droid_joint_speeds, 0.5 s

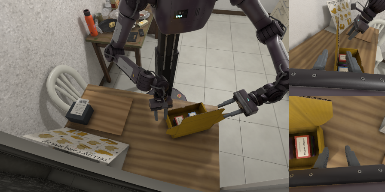R joints 5 32 -22 109 -61 -70 89, 458 -189 141, 39 -5 -92, 3 -100 6, 40. L joints 40 40 -44 74 -66 28 19, 534 83 256, 4 -93 -37, -100 -4 1, 44. Torso joints 908. Base. Camera 804 -309 906, -55 6 -83, 18 98 -5

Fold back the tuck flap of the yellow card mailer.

[0.00, 0.00, 0.00, 0.00, 0.00, 0.00, 0.00, 0.64, -0.01, 0.00, 0.00, 0.01, 0.01, 0.00, -0.01, 1.00, 0.000, 0.000, 0.000, 0.000]
